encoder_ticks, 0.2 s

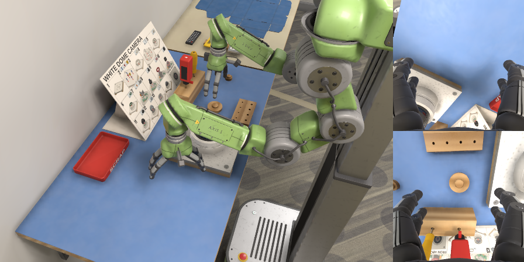R joints 0 -23 50 87 116 152 27, 418 -196 130, 0 0 -100, 2 100 0, 122, tips 18 -69 147, 18 69 147, -18 69 147, -18 -69 147. L joints 10 -29 61 80 57 -144 -103, 412 255 130, 0 0 -100, 87 50 0, 126, tips 18 82 142, 18 -82 142, -18 -82 142, -18 81 142. Torso joints 841. Base. Camera 143 904 1042, 21 -66 -72, -95 -32 2
2047,1790,2615,3040,3371,3782,2361,122,18,-69,147,18,69,147,-18,69,147,-18,-69,147,2162,1717,2738,2953,2698,410,873,126,18,82,142,18,-82,142,-18,-82,142,-18,81,142,841,0,0,2048

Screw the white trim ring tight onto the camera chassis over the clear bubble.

done
